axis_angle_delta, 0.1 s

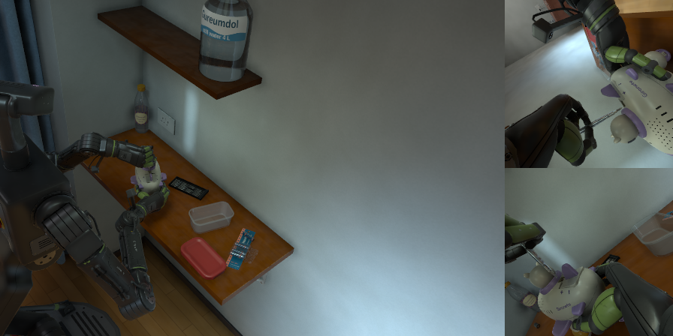R 463 20 81, 44 88 -19, 89 -45 -1, 73, tips 15 3 125, 22 92 126, 5 90 125, -12 85 121, -28 104 102. L 483 28 225, 97 9 -22, -7 99 11, 0, tips 18 -38 105, 19 -55 107, 6 -46 61, -10 -44 54, -22 -43 49. Base. Camera -292 -1062 1271, 61 49 -62, 71 -70 14

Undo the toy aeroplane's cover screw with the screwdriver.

right position: 0.0 0.0 0.0; rotation: -0.74 -0.67 -0.05 0.1; gripper: 5.8; thumb: 0.4 5.4 -1.3; index: -0.2 -3.7 -0.4; middle: 0.1 -2.0 -0.3; ring: 0.0 0.0 0.0; little: 0.0 0.1 -0.1
left position: -0.1 -0.3 0.0; rotation: -0.04 0.01 -1.00 16.0; gripper: 0.0; thumb: 0.5 -2.5 -1.5; index: 0.7 2.5 -2.5; middle: 0.0 0.1 0.1; ring: 0.0 0.0 0.0; little: 0.0 0.0 0.1
